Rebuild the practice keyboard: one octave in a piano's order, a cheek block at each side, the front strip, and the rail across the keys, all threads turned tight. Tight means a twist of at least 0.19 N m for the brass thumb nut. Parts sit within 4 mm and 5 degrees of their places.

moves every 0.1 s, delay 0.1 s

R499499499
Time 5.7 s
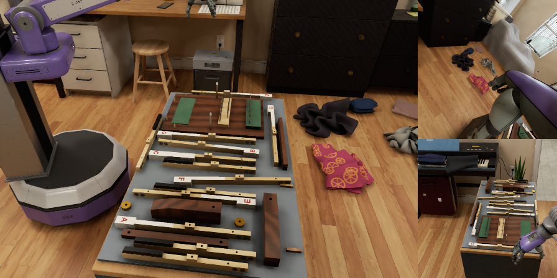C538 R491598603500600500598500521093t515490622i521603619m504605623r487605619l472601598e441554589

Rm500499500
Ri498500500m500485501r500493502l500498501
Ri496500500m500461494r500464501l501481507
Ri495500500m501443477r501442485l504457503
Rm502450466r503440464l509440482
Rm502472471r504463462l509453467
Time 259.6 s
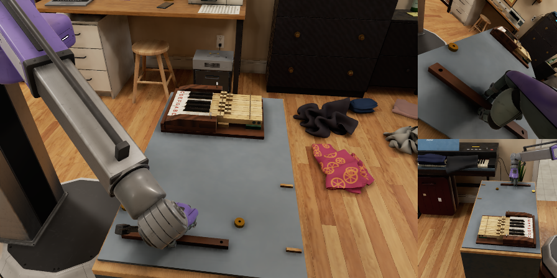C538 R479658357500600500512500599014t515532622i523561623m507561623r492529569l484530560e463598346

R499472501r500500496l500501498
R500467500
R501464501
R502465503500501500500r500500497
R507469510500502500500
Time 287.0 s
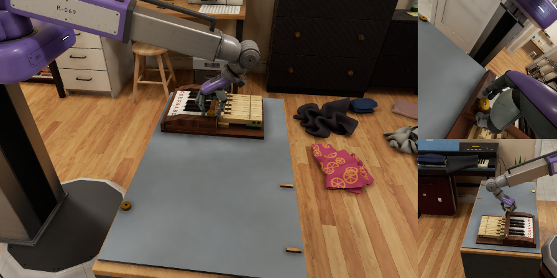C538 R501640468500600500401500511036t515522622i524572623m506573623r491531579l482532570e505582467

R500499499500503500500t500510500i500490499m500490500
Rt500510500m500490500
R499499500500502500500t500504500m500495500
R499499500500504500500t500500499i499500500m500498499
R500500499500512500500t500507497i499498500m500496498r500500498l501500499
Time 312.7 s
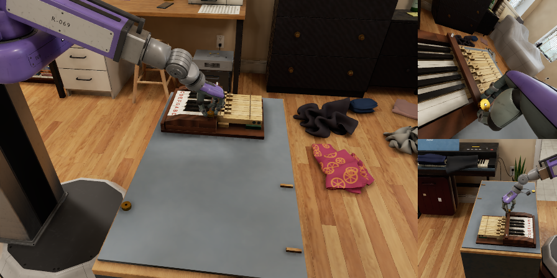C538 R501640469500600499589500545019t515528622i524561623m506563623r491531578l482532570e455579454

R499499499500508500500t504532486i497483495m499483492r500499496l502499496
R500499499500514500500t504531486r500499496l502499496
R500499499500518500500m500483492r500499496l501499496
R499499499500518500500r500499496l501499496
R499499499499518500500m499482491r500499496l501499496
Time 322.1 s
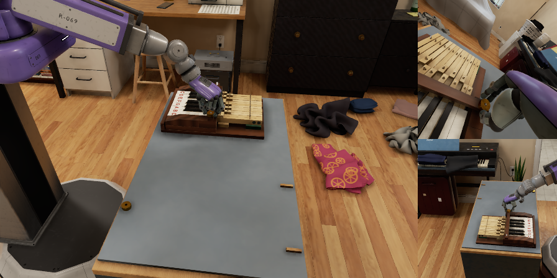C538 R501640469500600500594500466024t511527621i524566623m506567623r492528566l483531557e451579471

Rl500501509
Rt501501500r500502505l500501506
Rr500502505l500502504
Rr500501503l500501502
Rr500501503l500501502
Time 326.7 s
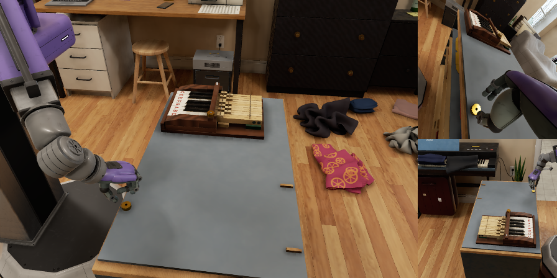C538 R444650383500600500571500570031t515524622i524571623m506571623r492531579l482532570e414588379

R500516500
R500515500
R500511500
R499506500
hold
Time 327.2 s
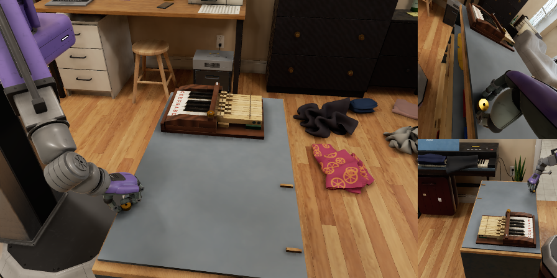C538 R444659383500600500571500571031t515524622i524571623m506571623r492531579l482532570e415595378

R500500500
Rt501499500
hold
Rt500502500m500499500
Rt500506500i500496500m500495500
Rt500509500i500493500m500492500
Rt500505500i500490500m500495500
Rt500505500i500496500m500495500
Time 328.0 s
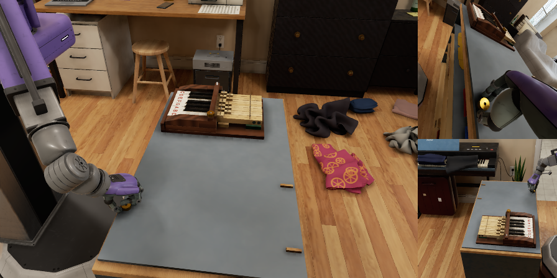C538 R444659383500600500571500571024t515528622i524567623m506566623r492531579l482532570e415595378

Rt500501499m500498500
Rt501506498m500498499r500500498l501500500
Rt501511496i499496499m500497498r500499496l501500497
Rt501514496i499495499m500495498l502499496
Rt501508498i499496499m500497499r500499496l502499496
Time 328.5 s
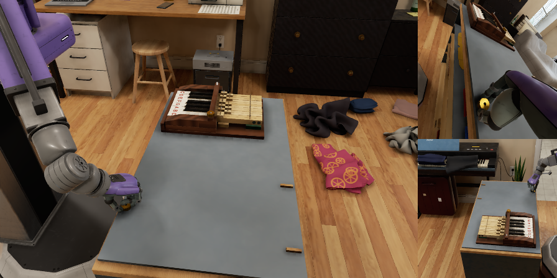C538 R444659383500600500571500571018t515530622i524564623m506563623r492531577l482532569e415596378

Rr500499496l502499496
Rr500499496l501499496
Rr500499496l501499496
Rt500507498r500499496l501500497
R500496500r500499496l501500497
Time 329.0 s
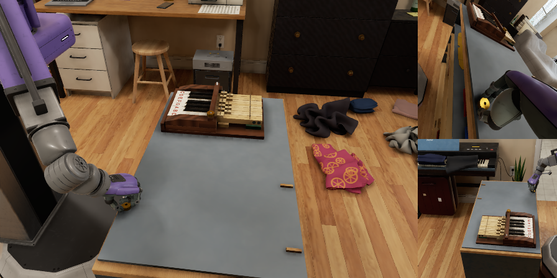C538 R444659383500600500571500571018t515531622i523564623m506563623r492529572l484530562e415596378

R500490500r500499496
R500482500
R500474500r500500497l500501499
R499467501
R500463501
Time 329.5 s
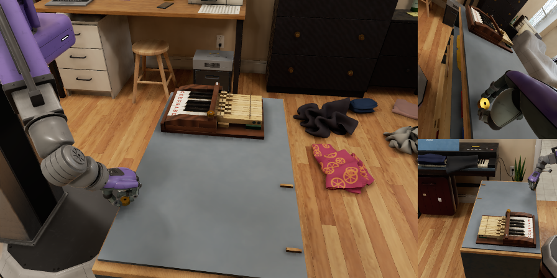C538 R444652383500600500571500571018t515531622i523564623m506563623r492528568l484530559e415590379

R503464502500499500500t501508498i500495499m500496499r499500497l500500499
R507467504500496500500t501509497i500494499m500495498
R517474511500491500500t501511497r500500497
R527481518501485500500
R538489527501478500500i499493499m499494498r500501498
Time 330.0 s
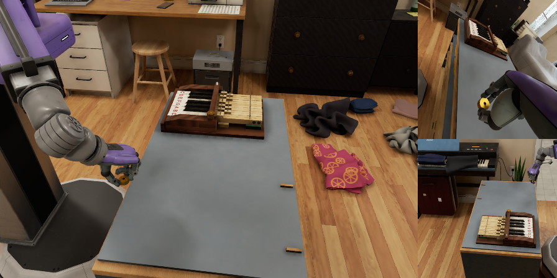C538 R447635385500600499566501575018t515531622i524564623m507563623r492528565l483531557e418575381

R546495534501474499500
R548499540500472499500
R547500543500472500500
R545500546501472500500
R543500549501472499500
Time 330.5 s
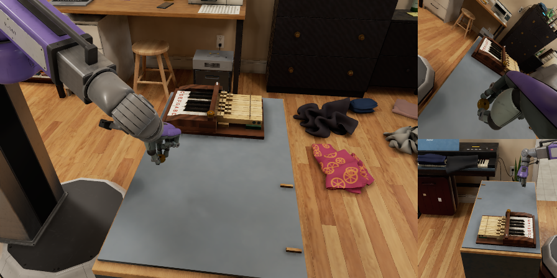C538 R470632403499600499526501596017t515530622i524563623m506562622r492529564l483531557e447573390

R541500552501472499500
R537500553501474500500
R534500555501474500500
R531499556501474499500
R529499558501474499500
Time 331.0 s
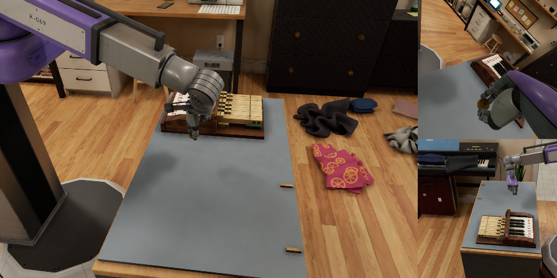C538 R490632430499600499478501597017t515530622i524563623m506562622r492529564l483531557e478574413

R526500559501475500500
R523500560501476500500
R520500561501476499500
R517499562501476499500
R514499562501477500500
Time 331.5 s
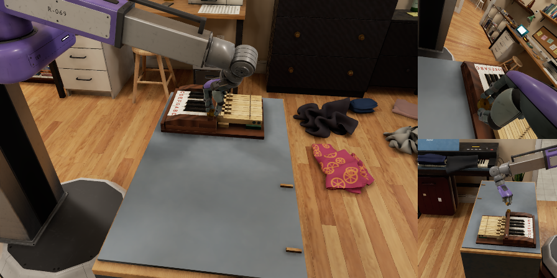C538 R504632462500600499436501577017t515530622i524563623m506562622r492529564l483531557e500575445

R511499563501477500500
R508499563501478500500
R505499564501478500500
R503499564500478500500
R500500561500480500500
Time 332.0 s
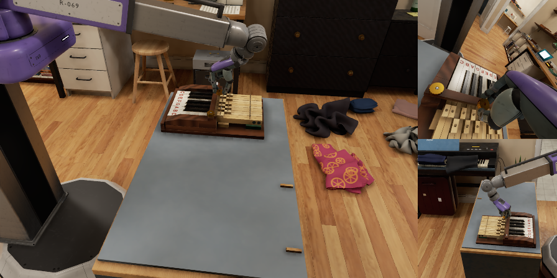C538 R510632495500600499410500544017t515530622i524563623m506562622r492529564l483531557e512576482

R498501556501482500500
R497503546501485500500
R497505534501489499500
R498505519501494499500
R498504508501497500500
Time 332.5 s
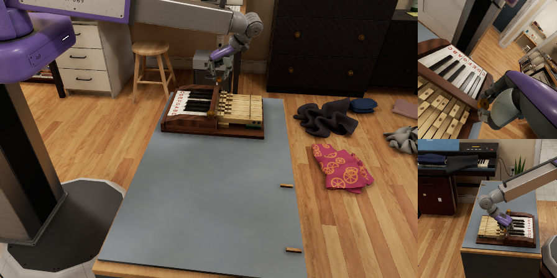C538 R509634522500600499401500515017t515530622i524563623m506562622r492529564l483531557e514577513

R499503502t501510497i498495499m500497499
Rt501509497i499496499m500498499
hold
hold
Rm500497499
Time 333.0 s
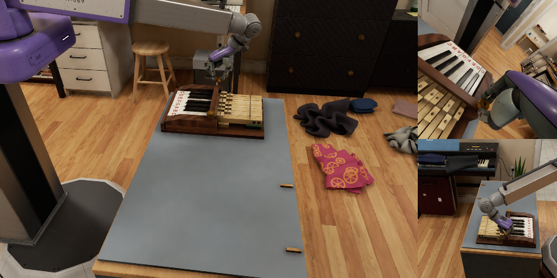C538 R509636525500600500401500512018t515530622i524563623m506563622r492529564l483531557e514579516

R499498499
R498498498
hold
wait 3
R498500499
R497502499
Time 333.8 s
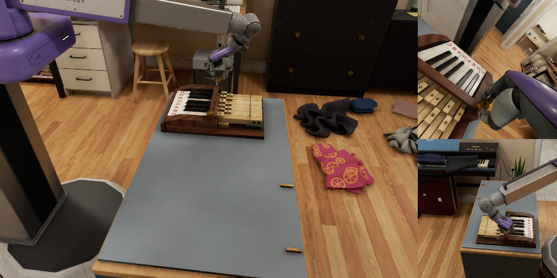C538 R509636525500600500401500512018t515530622i524563623m506563623r492529564l483531557e514579516

R498503499
R499504499
R499504499
R499504499
R500504500
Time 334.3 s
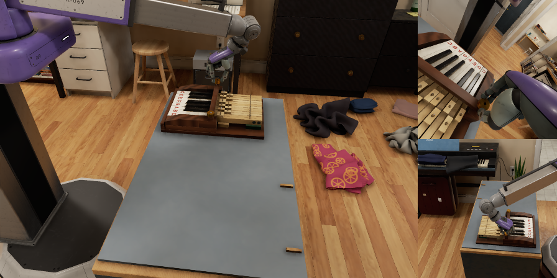C538 R508638524500600500401500513018t515530622i524563623m506563623r492529564l483531557e514581516

R500503500
hold
R499499499i499494498m500495498
Rt502510497i499493498
hold
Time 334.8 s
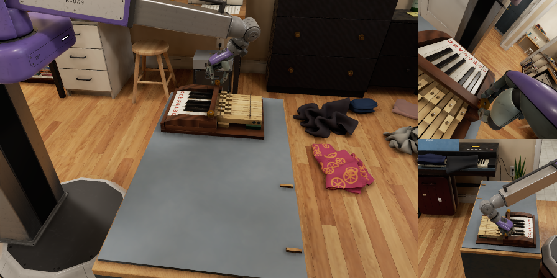C538 R508639525500600500401500512018t515531622i524563623m506563623r492529564l483531557e514582516

hold
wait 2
R500499499500511500500
R499499499500523500500
R499499498500537500500
R499499498501548500500t502512497
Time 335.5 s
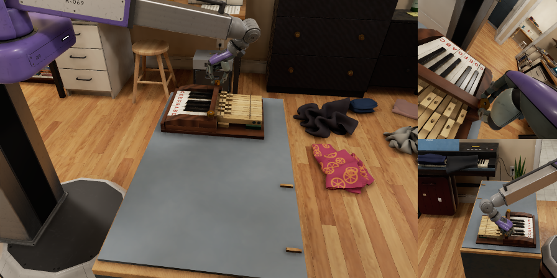C538 R508639525500600500404500528017t515530622i524563623m506563622r492529564l483531557e513582512

R498499499501553500500
R498499499501554500500
R498499499500555500500
R498499500500555499500
R498499500501555499500
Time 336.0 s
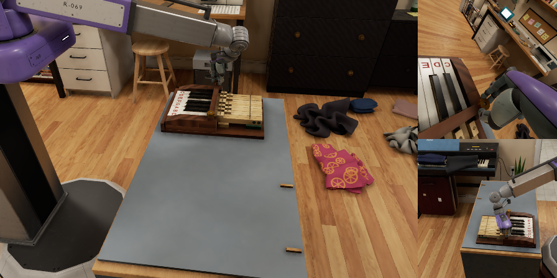C538 R508639525499600499463500593017t514530622i524562623m506563622r492529564l483531557e499581494

R498499500501555499500
R498499500500554499500
R498499500500553499500t504512496
R498499500501550499500
R498499500501545499500
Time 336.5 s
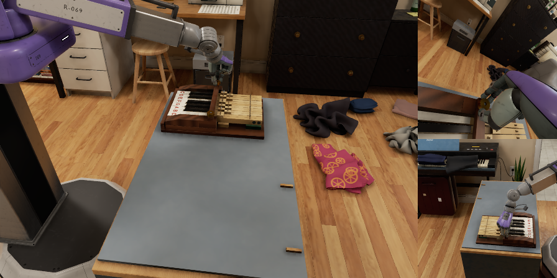C538 R508640525499600499557501582017t514530622i524562622m506563622r492529564l483531557e473580492

R499499501500542499500
R499499501500541499500
R499499501500542499500
R499499501500545500500
R500498501499550500500t505511497i498493499m500493498
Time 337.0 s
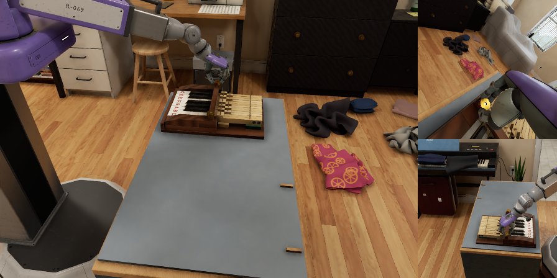C538 R508640525499600501598501518017t514531622i524563623m506564623r492529564l483531557e461580505

R501498500499554499500
R501499500499554499500
R500499500499555500500t502510497m500492497
R500499500499554500500
R500499500499554501500
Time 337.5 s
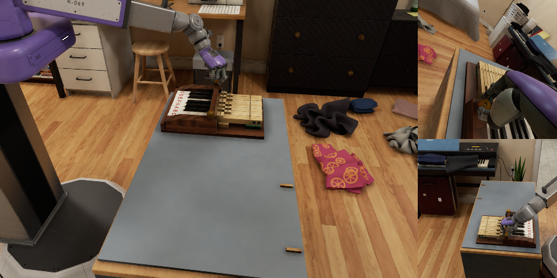C538 R508640525500600502572501431016t517532622i523562623m506564623r492529564l483531557e466581527

R500499500500554501500
R500499500500555501500t501510497
R500499500500555501500
R500499500500555501500
R499499500500554501500
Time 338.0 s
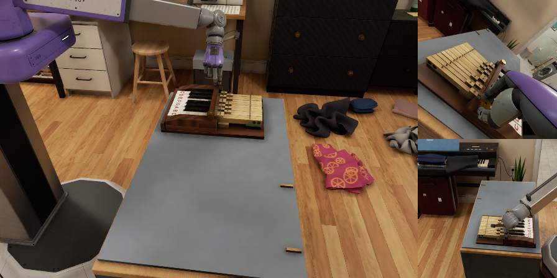C538 R509640525501600501484501401016t516532622i523562623m507564623r492529564l483531557e489582539

R499498500500546502500
R500498500500534502500
R500498500500520501500t500509497
hold
hold
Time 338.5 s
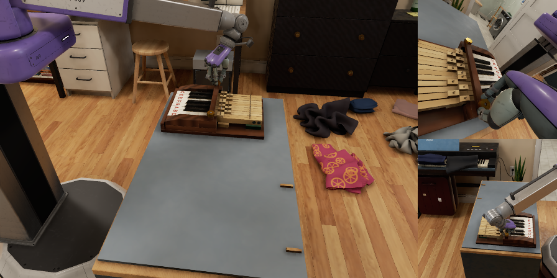C538 R509640524500600500423500436016t516532622i523562623m507564623r492529564l483531557e506582534

R499499501t500508498i499495499m499493498
R499500502501499500500t500503499i500498500m500497499r500500499
R498500502t500499500i500501500m500501500r500499500
R498500502500497500500r499500500
R498500501500488500500t500499500m500501500r500501500
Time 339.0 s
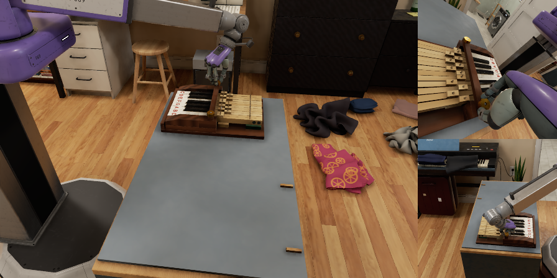C538 R508640525500600500423500436018t516531622i524563623m507565623r492529565l483531557e506582533

R499500501500477500500i499500500m500501500
R499499501500464500500t500498500i499502500m500502500r500500499
R499499500500452500500t499494500i500507500m500505500r500500502l500500502
R499499500500447499500t499492500i500511499m500507500r500499505l500500505
R499499499500446499500t499494500i501508499r500499506l499501510
